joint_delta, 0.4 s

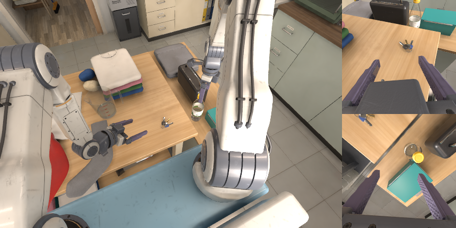R joints 30 45 111 1 23 111, 634 -386 1042, 0 0 -100, 62 -78 0, 78. L joints -12 70 127 -46 -66 -14, 629 -53 985, 35 -74 -57, -91 -42 0, 80. Torso joints 933. Camera 224 -30 1661, 50 -23 -83, -42 -91 0

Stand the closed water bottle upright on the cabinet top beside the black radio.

done
